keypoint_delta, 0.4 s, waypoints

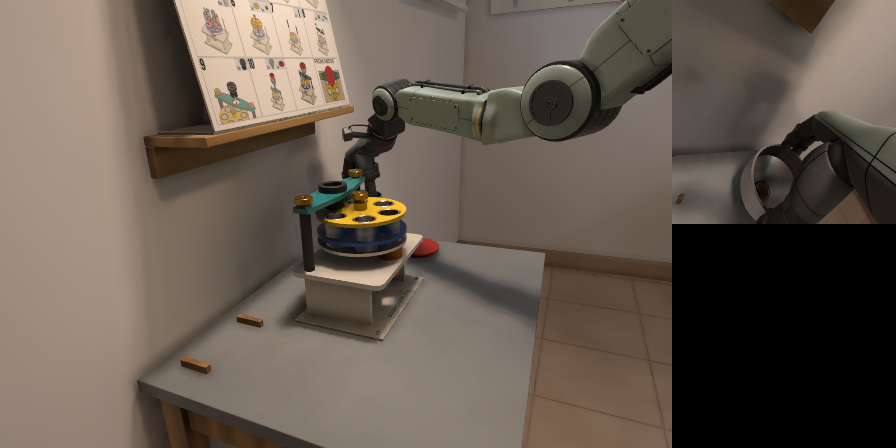R 44 277 1005, -2 100 5, -36 -6 93, 93, tips 19 2 150, 31 114 151, 8 114 150, -14 50 70. Camera 397, -2 32 95, 100 6 0

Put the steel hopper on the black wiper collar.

R523444471495499512506502486t500516501i499493501m500491500r500502497
